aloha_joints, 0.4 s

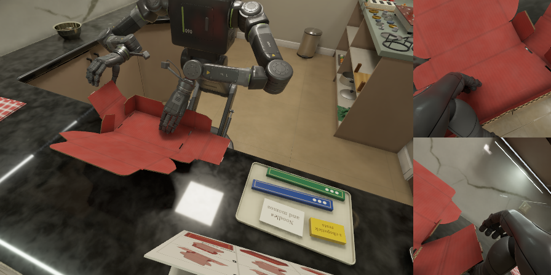R joints 30 52 -44 135 -12 -73 68, 485 -222 133, 65 -5 -76, 76 -6 65, 61, tips 15 8 124, 21 84 125, 4 84 125, -13 85 122, -27 87 109. L joints 68 36 -79 112 47 -71 83, 452 40 30, -15 -30 -94, -99 1 15, 96, tips 16 8 123, 21 -106 124, 4 -106 125, -13 -107 121, -28 -104 102. Torso joints 291. Base. Camera 1055 417 621, -67 -23 -71, -37 93 4
[1.195, 0.632, -1.384, 1.959, 0.818, -1.247, 1.457, 1.00, 0.016, 0.008, 0.123, 0.021, -0.106, 0.124, 0.004, -0.106, 0.125, -0.013, -0.107, 0.121, -0.028, -0.104, 0.102, 0.522, 0.903, -0.761, 2.352, -0.207, -1.278, 1.188, 0.63, 0.015, 0.008, 0.124, 0.021, 0.084, 0.125, 0.004, 0.084, 0.125, -0.013, 0.085, 0.122, -0.027, 0.087, 0.109, 0.291, 0.000, 0.000, 0.000]

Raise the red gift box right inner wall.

[1.182, 0.628, -1.388, 1.925, 0.865, -1.233, 1.437, 1.00, 0.016, 0.007, 0.124, 0.021, -0.106, 0.124, 0.004, -0.106, 0.125, -0.019, -0.109, 0.122, -0.028, -0.104, 0.102, 0.754, 0.654, -0.816, 2.312, 0.000, -1.588, 1.020, 0.61, 0.015, 0.011, 0.124, 0.021, 0.084, 0.125, 0.004, 0.084, 0.125, -0.013, 0.084, 0.122, -0.027, 0.087, 0.109, 0.291, 0.000, 0.000, 0.000]
